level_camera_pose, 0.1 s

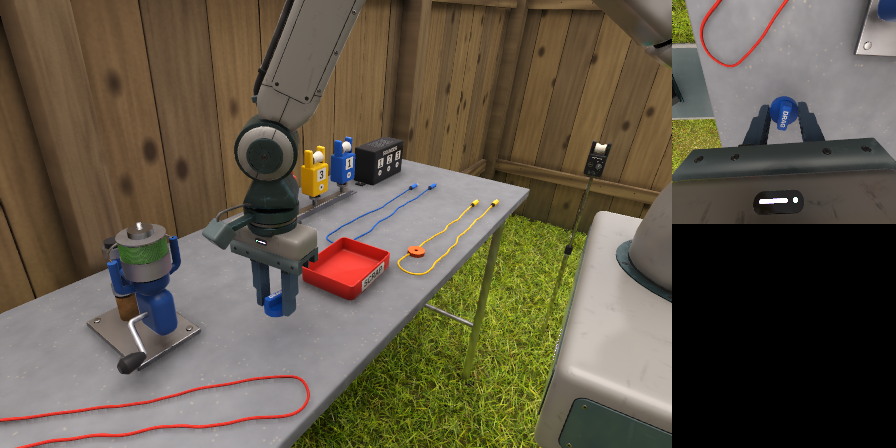R -76 364 481, 0 100 0, -87 0 49, 34. Camera 1181, 1 45 89, 100 -2 0
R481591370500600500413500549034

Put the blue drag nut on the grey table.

R481599370500600500413500550000
